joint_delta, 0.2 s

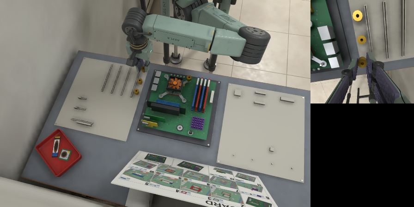R joints -47 109 65 133 59 94 -82, 498 -137 843, 0 -1 -100, -18 -98 1, 17. Torso joints 497. Base. Camera 1014 102 1681, -40 -16 -90, -24 97 -7

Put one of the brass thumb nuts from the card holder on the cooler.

R463490483455497543569483 B500500500
